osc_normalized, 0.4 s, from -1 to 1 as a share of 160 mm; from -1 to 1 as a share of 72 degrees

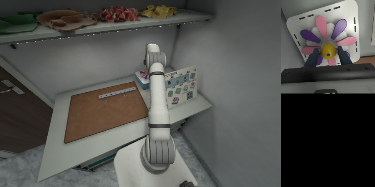R 713 -288 146, 0 0 -100, -99 12 0, 50. Base. Camera -4 117 707, 61 -28 -74, -41 -91 0

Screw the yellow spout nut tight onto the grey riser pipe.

[-0.001, 0.001, -0.005, 0.001, 0.002, 0.682, 0.81, 0.000, 0.000, 0.000]
